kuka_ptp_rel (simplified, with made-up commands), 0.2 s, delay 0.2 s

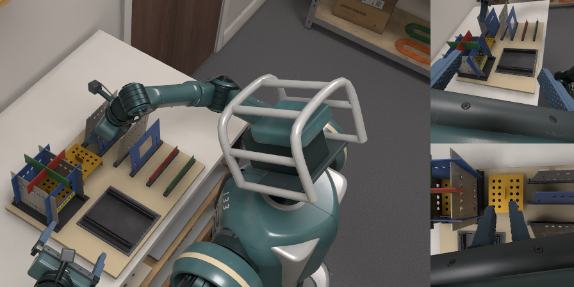R joints 69 19 -58 100 -132 99 52, 536 -35 176, 48 13 -87, 21 -98 -3, 20. L joints 6 45 36 126 -65 92 -57, 342 269 271, 34 -86 -38, -90 -17 -41, 110. Torso joints 406. Base. Camera -100 738 1416, 23 -59 -78, -85 -51 13

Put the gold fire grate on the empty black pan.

R: PTP_REL {A1 0.34, A2 -3.10, A3 -1.18, A4 -7.16, A5 -0.68, A6 -0.44, A7 0.82}
L: PTP_REL {A1 -0.02, A2 -0.01, A3 0.06, A4 0.04, A5 0.02, A6 0.01, A7 0.02}
